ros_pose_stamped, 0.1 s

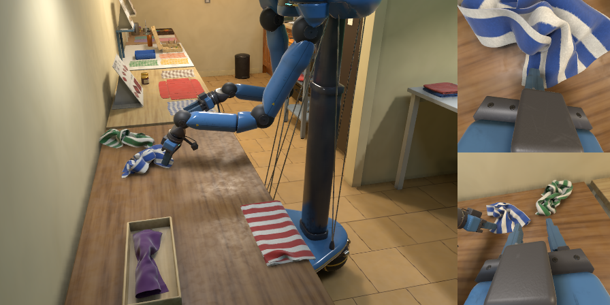R 507 -136 959, 92 8 -37, 9 -100 0, 50. L 636 88 818, 38 -21 -90, -49 -87 0, 0. Base. Camera 654 1582 1540, -18 -89 -42, -98 20 -2
right_pose: {position: {x: 0.5069, y: -0.1358, z: 0.9590}, orientation: {x: -0.828, y: -0.036, z: -0.559, w: 0.025}}
right_gripper: {position: 0.0502}
left_pose: {position: {x: 0.6356, y: 0.0878, z: 0.8184}, orientation: {x: 0.944, y: -0.245, z: 0.214, w: 0.055}}
left_gripper: {position: 0.0000}
base: {forward: 0.0000, left: 0.0000, turn_left: 0.000}

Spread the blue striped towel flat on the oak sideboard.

right_pose: {position: {x: 0.5072, y: -0.1356, z: 0.9591}, orientation: {x: -0.828, y: -0.036, z: -0.558, w: 0.025}}
left_pose: {position: {x: 0.6345, y: 0.0882, z: 0.8182}, orientation: {x: 0.946, y: -0.241, z: 0.208, w: 0.053}}
base: {forward: 0.0000, left: -0.0001, turn_left: 0.000}
